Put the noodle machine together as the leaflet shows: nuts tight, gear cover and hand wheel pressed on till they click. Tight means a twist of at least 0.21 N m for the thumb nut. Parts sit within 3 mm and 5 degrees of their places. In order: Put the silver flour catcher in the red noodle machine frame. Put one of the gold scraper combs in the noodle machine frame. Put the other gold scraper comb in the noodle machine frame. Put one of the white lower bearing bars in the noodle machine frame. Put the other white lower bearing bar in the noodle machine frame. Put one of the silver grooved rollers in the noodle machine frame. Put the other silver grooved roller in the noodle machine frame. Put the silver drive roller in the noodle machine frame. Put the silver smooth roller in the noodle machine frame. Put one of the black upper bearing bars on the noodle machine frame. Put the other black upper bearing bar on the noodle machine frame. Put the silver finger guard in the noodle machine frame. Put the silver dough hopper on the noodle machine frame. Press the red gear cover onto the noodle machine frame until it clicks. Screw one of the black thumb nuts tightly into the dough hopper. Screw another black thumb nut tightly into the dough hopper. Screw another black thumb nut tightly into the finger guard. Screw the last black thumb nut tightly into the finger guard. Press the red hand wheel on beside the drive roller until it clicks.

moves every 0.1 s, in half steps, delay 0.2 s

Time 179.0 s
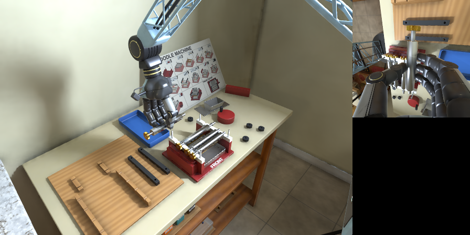C537 R494636429524594475434534567019t500478675i530521678m500520678r470521677e544498385

R564504555484502484500
R546528537489500487500
R526554521493500493500
R513570509
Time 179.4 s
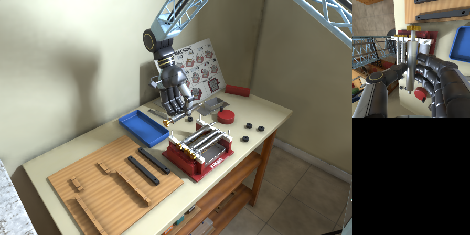C537 R508637441533588465439548563019t500478675i530521678m500520678r470521677e545504397

R504568504
R502556500e481536506
R500534500
R500518498
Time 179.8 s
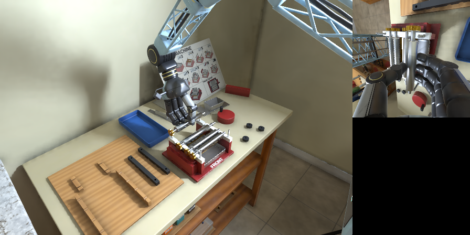C537 R509651442535586463440550562019t500478675i530521678m500520678r470521677e542514401

hold
hold
hold
hold
